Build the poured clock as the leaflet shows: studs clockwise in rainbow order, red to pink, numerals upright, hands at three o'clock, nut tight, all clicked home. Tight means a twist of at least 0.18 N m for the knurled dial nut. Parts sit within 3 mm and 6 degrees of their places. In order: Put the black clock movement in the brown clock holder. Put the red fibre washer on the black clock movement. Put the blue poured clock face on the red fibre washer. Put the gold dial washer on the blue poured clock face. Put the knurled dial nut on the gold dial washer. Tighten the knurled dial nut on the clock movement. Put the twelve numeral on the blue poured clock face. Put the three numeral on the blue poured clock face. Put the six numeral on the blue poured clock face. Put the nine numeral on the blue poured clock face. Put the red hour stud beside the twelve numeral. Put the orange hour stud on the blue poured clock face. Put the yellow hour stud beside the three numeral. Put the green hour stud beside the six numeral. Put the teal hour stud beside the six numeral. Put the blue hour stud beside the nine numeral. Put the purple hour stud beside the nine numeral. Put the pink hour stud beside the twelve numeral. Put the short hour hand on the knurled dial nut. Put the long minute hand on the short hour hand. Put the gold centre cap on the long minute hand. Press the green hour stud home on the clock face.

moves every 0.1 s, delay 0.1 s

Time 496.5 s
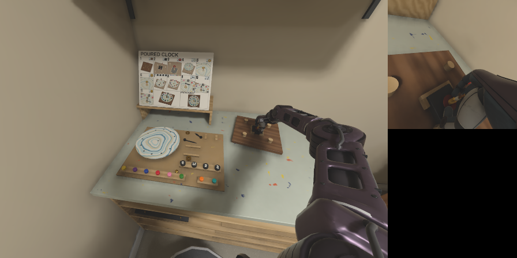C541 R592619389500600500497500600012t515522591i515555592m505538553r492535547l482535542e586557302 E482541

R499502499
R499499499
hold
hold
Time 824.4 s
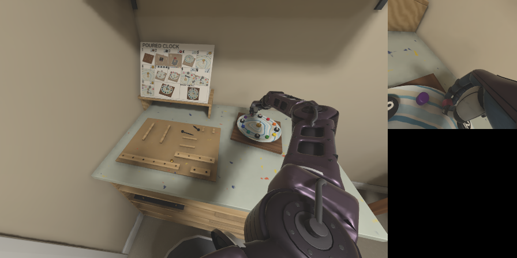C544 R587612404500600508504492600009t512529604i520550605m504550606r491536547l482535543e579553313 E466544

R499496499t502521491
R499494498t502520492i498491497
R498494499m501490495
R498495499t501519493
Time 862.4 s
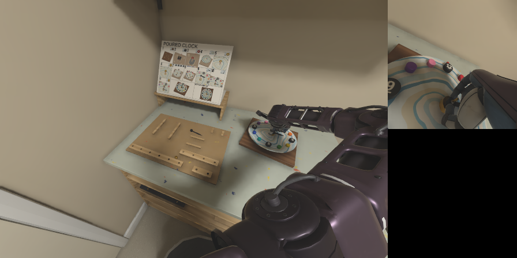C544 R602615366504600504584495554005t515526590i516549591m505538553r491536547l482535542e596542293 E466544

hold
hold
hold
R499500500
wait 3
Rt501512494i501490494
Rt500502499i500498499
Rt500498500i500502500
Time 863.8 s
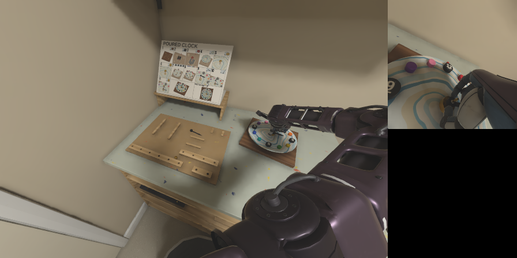C544 R601615366504600504584494554013t515521591i515556591m505537554r491535548l482535543e596541292 E466544

Rm500500505r500499506l501499505
R499497500499500500500m500500505r500499504
R498490501t500501500r500499504l500500503
R492484502499497500500m500499503r500500502l500500501
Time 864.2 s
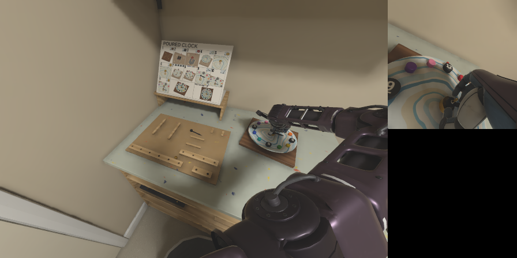C544 R601613366504600503584495554014t514521591i514557591m505537561r491534554l482534548e596541292 E466544

R476482504499492500500l500500501
R460485506499488501500m500500501r500500501l501499502
R447491508499485501500l500500501
R441497508498483501500l500500501
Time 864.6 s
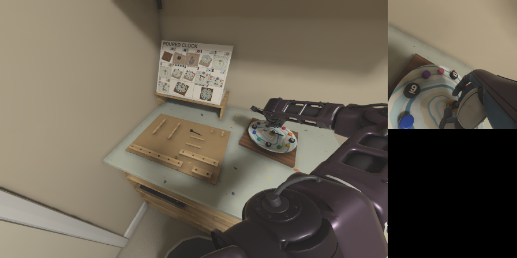C544 R588608368503600502575496566013t514521591i514557591m505536562r491534555l482533550e596541293 E466544

R439499509498482501500
R439500509498482502500
R439500509498482502500
R442500508499484501500
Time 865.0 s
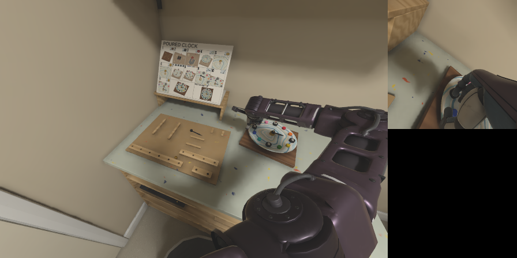C544 R561608372501600499554500584013t514521591i514557591m505537562r491534555l482533550e592548300 E466544

R450500506499489501500
R459500505500494501500
R464501504500496501500e484511518
R467501504e483502518
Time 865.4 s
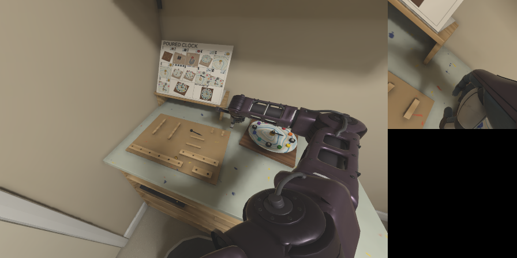C544 R546608374500600499547501588013t514521591i514557591m505537562r491534555l482533550e585556307 E466544

R471500504500499500500e483494518
R475500503e484491516
R476500503e484491515
R474500503e482491516
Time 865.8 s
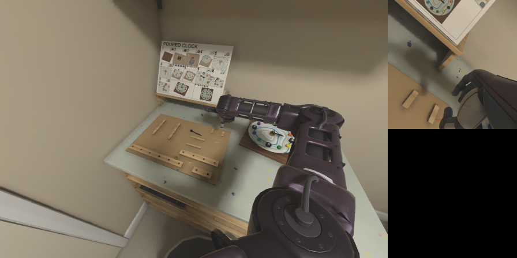C544 R536609376500600499546501589013t514521591i514557591m505537562r491534555l482533550e578554313 E466544

R462501505
R449503507
R440508507
R439510507
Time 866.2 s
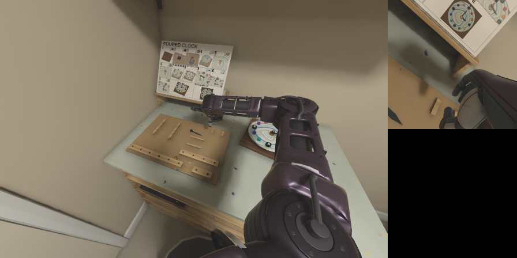C544 R518610378500600499546501589013t514521591i514557591m505537562r491534555l482533550e564551323 E466544

R442515507
R449520506
R464524504
R478524502e468490507
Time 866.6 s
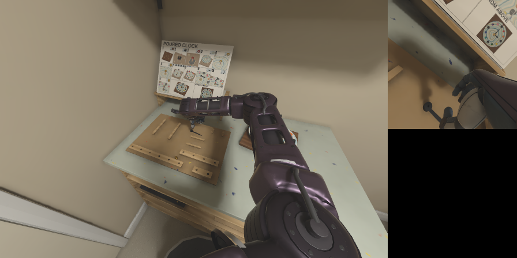C544 R497619381500600498547501588013t514521591i514557591m505537562r491534555l482533550e545554329 E466544

R492516500e479481505
hold
hold
hold
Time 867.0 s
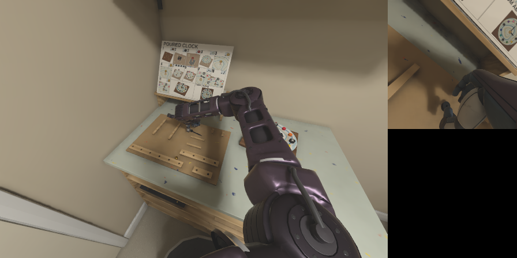C544 R496622381500600499546501589013t514521591i514557591m505537562r491534555l482533550e539550330 E466544

hold
R499499499
R499500499
R500505498501500500500
R501511498
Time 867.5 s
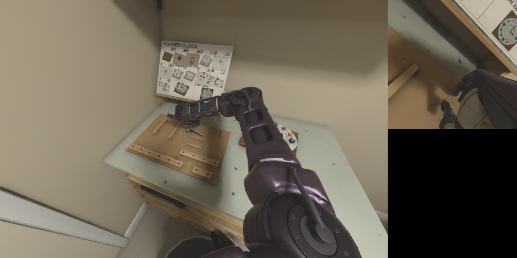C544 R496622381500600499546501589013t514521591i514557591m505537562r491534555l482533550e539550330 E466544

R501512498501501500500
R500510499
R500505499
hold
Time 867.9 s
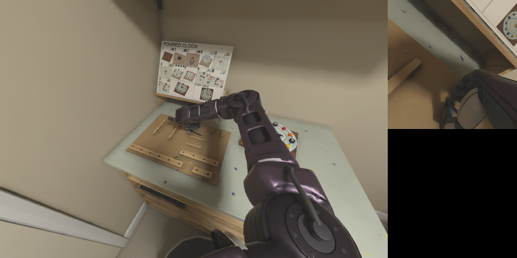C544 R496627381500600500547500588013t514521591i514557591m505537562r491534555l482533550e538553330 E466544

Ri500501500
Rt500505499i500495500
hold
Rt500505500
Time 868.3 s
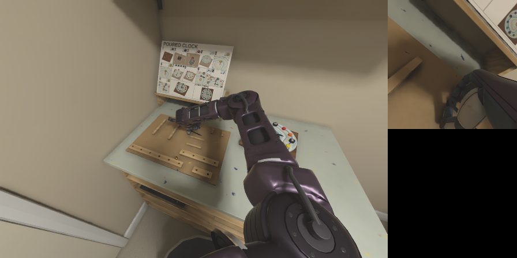C544 R496627381500600500547500588009t514524590i515554591m505537562r491534555l482533550e538553330 E466544

Ri501495500
Ri501495500
Rt500497500i500499500
Rt501504497i501494497m500500499r500500499l501500499
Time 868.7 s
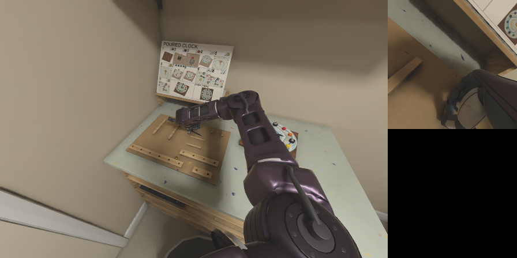C544 R496627381500600500547500588006t514525591i515551592m505537562r491534555l482533550e538553330 E466544

Rt501513493i502489493m500500497r500500497l500500498
Rt502518490i503485490l501500498
Ri503485490m500500497l501500498
Rt501514493i502486492m500500497r500500498l501500498
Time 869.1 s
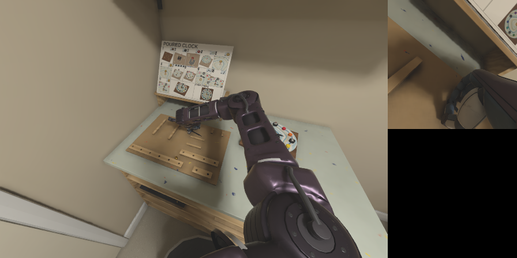C544 R496627381500600500547500588004t515527590i516551591m505537559r492534553l482533548e538553330 E466544

Rt500509496i501490495r500500498
Rt500508497i500491496m500500497r500500498l500500498
Rr500500498l500500498
Rm500500497r500500498
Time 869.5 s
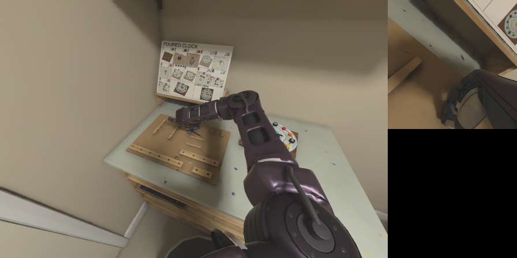C544 R496627381500600500547500588004t515527590i515551592m505537556r492533551l482533546e538553330 E466544

hold
R500500498i502491495m500500498r500501498l500501498
hold
hold
R500500498t501510496i502489494m500501499r500501499l500501499
